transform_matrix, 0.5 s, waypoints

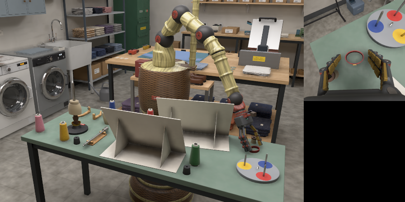R 435 651 27, 32 47 -82, 82 -57 -1, 95. Base. Camera 1934 560 805, -89 -30 -35, -32 95 1
matrix: 0.477 0.819 0.320 0.435 0.670 -0.574 0.471 0.651 0.569 -0.010 -0.822 0.027; gripper: 0.095
base: 0.000 0.000 0.000

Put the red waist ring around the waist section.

matrix: 0.476 0.819 0.320 0.435 0.670 -0.573 0.472 0.650 0.570 -0.010 -0.821 0.027; gripper: 0.057
